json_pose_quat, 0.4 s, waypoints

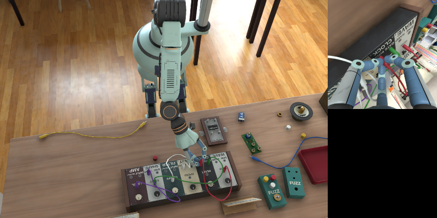R 642 3 82, 58 37 -73, 61 39 69, 6, tips 0 -6 142, 13 6 145, -12 5 145. Base. Camera 1172 -248 1199, -58 12 -80, 19 98 1
{"arm": {"position": [0.642, 0.003, 0.082], "rotation": [0.179, 0.446, 0.815, 0.324], "gripper": 0.006, "thumb": [0.000, -0.006, 0.142], "index": [0.013, 0.006, 0.145], "middle": [-0.012, 0.005, 0.145]}, "base": [0.000, 0.000, 0.000]}

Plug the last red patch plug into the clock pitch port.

{"arm": {"position": [0.629, -0.005, 0.099], "gripper": 0.017, "thumb": [0.000, -0.015, 0.144], "index": [0.016, 0.010, 0.145], "middle": [-0.015, 0.008, 0.145]}}
